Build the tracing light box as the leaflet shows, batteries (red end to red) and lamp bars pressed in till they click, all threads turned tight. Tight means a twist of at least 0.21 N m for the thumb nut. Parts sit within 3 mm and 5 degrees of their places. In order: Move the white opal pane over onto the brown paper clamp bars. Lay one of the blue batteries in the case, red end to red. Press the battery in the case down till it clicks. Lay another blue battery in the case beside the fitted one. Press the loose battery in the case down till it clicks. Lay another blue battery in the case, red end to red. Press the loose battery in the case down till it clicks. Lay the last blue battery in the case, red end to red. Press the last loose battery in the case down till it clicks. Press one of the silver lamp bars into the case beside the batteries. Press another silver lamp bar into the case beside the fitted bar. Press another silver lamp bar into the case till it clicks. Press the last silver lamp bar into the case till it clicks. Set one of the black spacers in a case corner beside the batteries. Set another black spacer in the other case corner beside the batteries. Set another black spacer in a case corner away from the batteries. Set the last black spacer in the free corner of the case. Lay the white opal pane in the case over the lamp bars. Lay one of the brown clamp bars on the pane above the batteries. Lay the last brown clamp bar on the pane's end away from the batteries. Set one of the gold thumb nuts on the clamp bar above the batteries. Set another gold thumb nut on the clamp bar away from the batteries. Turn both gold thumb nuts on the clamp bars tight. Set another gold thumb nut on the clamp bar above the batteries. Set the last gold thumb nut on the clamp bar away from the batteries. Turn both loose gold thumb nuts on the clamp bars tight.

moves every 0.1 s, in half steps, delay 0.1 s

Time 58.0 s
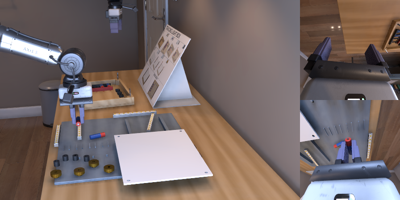C518 R443607543500600500401500483013e368529540 L456574766500600500491500400094e419480820

R493498613
R493500610500498500500e497534531
R495500612
R495500612503498500500
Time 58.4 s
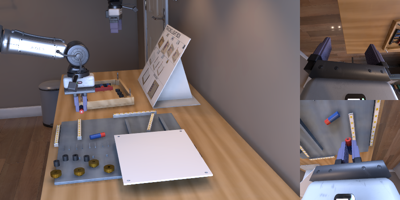C518 R442606564500600499402500482013e366534545 L456574766500600500491500400094e419480820

R493502613503498500500
R493500610500498500500
R495500612500498500500
R495500612
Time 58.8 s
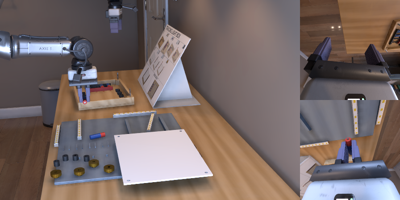C518 R441606588500600499402500481013e367544555 L456574766500600500491500400094e419480820

R493500610500498500500e512544562
R492500612500498500500e513542564
R493500610501496502500e514540568
R493500613e514538576
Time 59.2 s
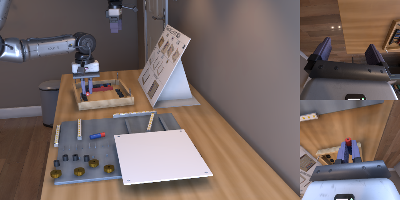C518 R440606614500600500402500479013e370556572 L456574766500600500491500400094e419480820

R495500612e514534578
R493500610502498499500e512532580
R493500610e512528580
R493500610500498500500e515524583
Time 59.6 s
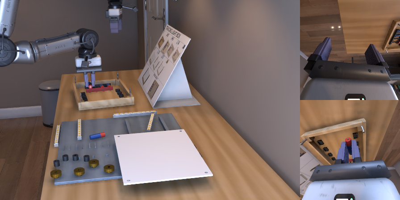C518 R438607638500600500403500478013e373563589 L456574766500600500491500400094e419480820

R495500612500498500500e518518583
R493500610500498500500e518514583
R491500610e516510584
R493500610502498499500e518508583
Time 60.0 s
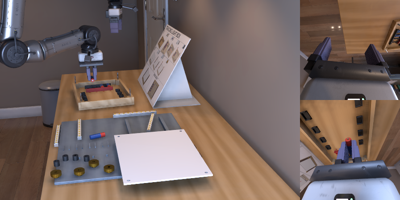C518 R437607661500600500403500477013e377566607 L456574766500600500491500400094e419479820

R494504607e518504580
R494522592500498500500e518500567
R495542571
R497552541
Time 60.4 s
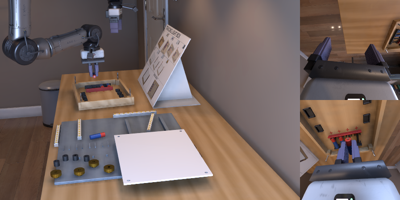C518 R436611681500600499403500475013e381566622 L456574766500600500491500400094e419480820

R500550516
R500532500
hold
hold
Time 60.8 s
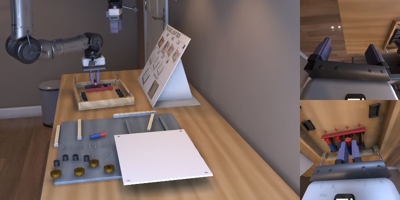C518 R436618683500600500403500475013e381566623 L456574766500600500491500400094e419480820

hold
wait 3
R498510501
R498520501
R501524502
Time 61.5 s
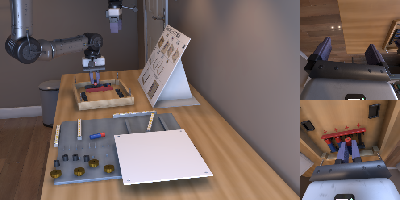C518 R436619683500600500403500475013e381566623 L456574766500600500491500400094e419480820

R501522502
R500520500
R500518500
R500512500
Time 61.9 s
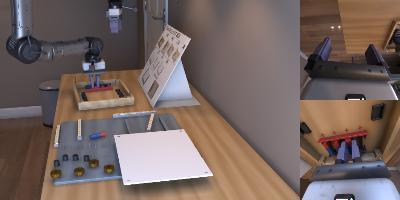C518 R436623683500600500403500475013e382566624 L456574766500600500491500400094e419479820

R500504500500498500510
R500502500500498500507
hold
hold
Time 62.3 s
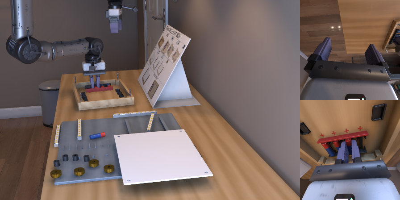C518 R436623684500600500403500475016e382566624 L456574766500600500491500400094e419480820

hold
hold
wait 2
R499494498
R499486498e501500494
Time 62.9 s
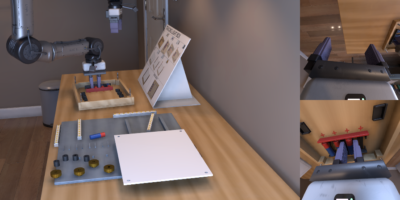C518 R436623683500600500403500474020e382566624 L456574766500600500491500400094e419480820

R499478498e501500494
R500478500e500500497
hold
R500496500
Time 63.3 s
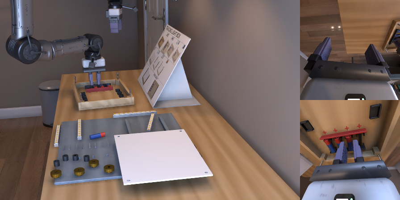C518 R436619683500600500403500474020e382566623 L456574766500600500491500400094e419479820

hold
R500500500500500500480
hold
hold
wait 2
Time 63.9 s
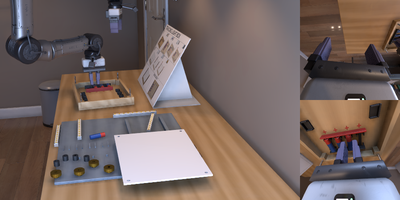C518 R436619683500600500403500474007e382566623 L456574766500600500491500400094e419479820

hold
hold
hold
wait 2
R500510500
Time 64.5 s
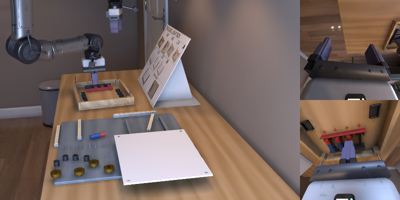C518 R436619683500600500403500474000e382566623 L456574766500600500491500400094e419479820

R500520500
R502526499
R502524499
R499520498
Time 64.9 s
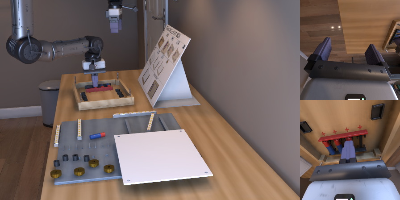C518 R436622684500600500403500474000e382566623 L456574766500600500491500400094e419479820

hold
hold
R499498498
R499470496
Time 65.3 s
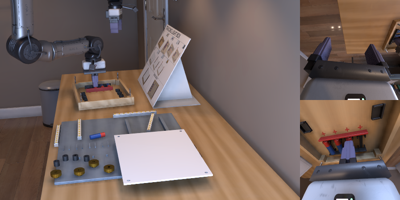C518 R436622683500600500403500474000e382566623 L456574766500600500491500400094e419479820

R502432486500496500500e494500487
R505414471500490500510e499502473
R509438441500476500506e508504445
R513472413500466500507e513506418
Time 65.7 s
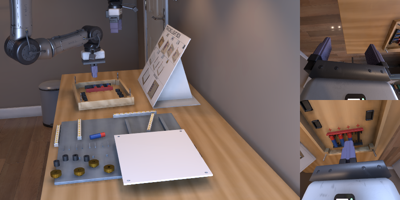C518 R437607677500600500406500466000e381567617 L456574766500600500491500400094e419479820

R516494398497462500500e518502401
R517500397498462501503e518496398
R515500401500460500500e517490397
R516500398500460500507e518484394
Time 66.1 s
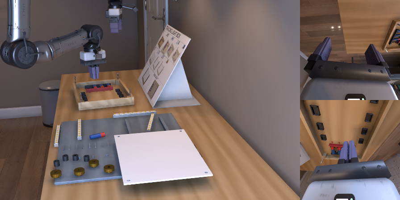C518 R440606656500600500419500441007e385566596 L456574766500600500491500400094e419479820

R516500398500462500500e517476397
R517500399500462500500e517470397
R515502401500460500500e517464399
R514502399498460501504e515456401
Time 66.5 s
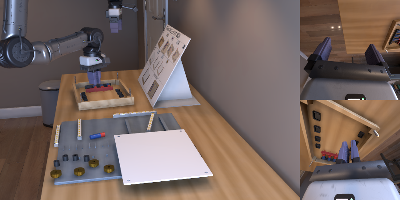C518 R443606634501600500440500420009e388560573 L456574766500600500491500400094e419480820

R517500399498462501500e516450405
R517500399500462500500
R516500398500462500500
R514500399500462500504
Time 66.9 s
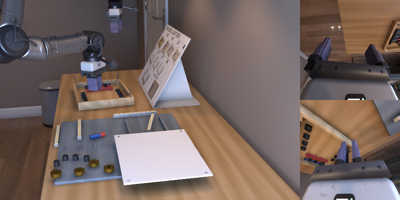C518 R446607615500600500461500408013e390552558 L456574766500600500491500400094e419479820

R515500401500462500500
R515500401500460500500
R516500398500460500500
R516500398500462500505
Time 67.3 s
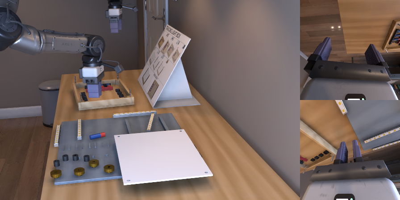C518 R450606591500600500493500400017e392534539 L456574766500600500491500400094e419479820

R514500399500462500500
R515500401500462500500
R517500399500460500500
R515502401498460501504
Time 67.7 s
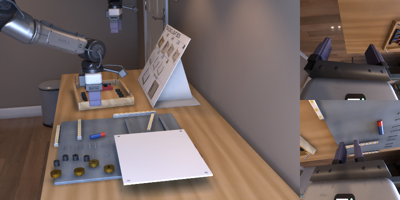C518 R452606572500600501517500402022e393523531 L456574766500600500491500400094e419479820

R514508402498462501500
R513516408500464500500
R509530434500474500500
R505540465499486498500
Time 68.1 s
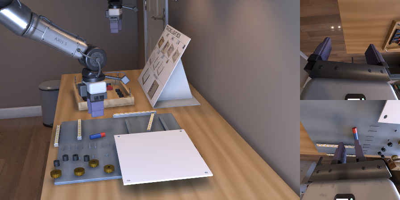C518 R455610551500600500544500410026e395514526 L456574766500600500491500400094e419479820

R503530490
R500512497500498500500
hold
hold
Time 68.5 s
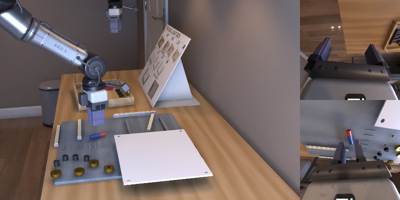C518 R455614549500600500547500412026e395517527 L456574766500600500491500400094e419479820

R500500503
hold
hold
R500512500
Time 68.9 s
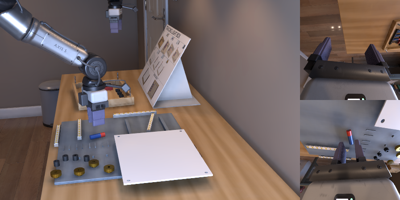C518 R455614550500600500547500412026e395517527 L456574766500600500491500400094e419479820

R500526500
R500538503
R498540501
R498538501
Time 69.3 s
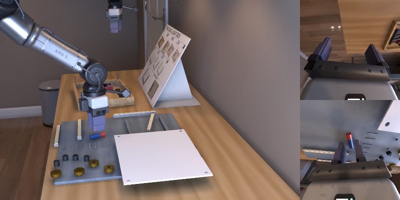C518 R455621550500600500547500412026e396522530 L456574766500600500491500400094e419479820

R500532500
R502518499
R500506500
hold
